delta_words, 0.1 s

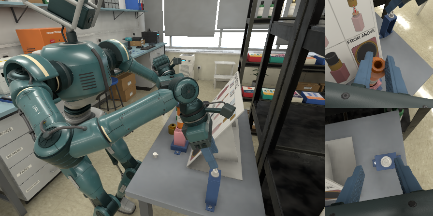R 131 342 365, 41 90 -12, -28 -1 -96, 50. L 64 287 599, 35 55 -76, -91 1 -41, 21. Base. Camera 499, -1 46 89, 100 3 0

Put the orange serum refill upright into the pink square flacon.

R right 0 L down 5 close 20 B500500500
